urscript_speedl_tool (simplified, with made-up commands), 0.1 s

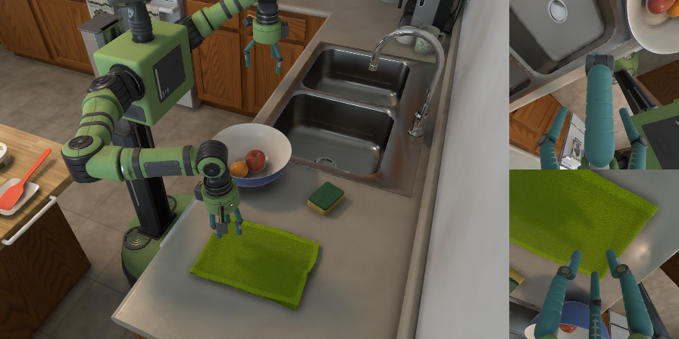R -70 794 599, 9 99 -4, -80 5 -60, 44. L 34 634 1114, 0 100 0, -40 0 -92, 102. Camera 873, 0 70 71, 100 1 0

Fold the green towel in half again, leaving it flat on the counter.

right: speedl(in_tool([-0.103, 0.063, -0.003, -0.07, -0.21, 0.03]), a=5)
right: rq_move(144)
left: speedl(in_tool([0.000, 0.000, 0.000, 0.00, 0.00, 0.00]), a=5)
left: rq_move(0)
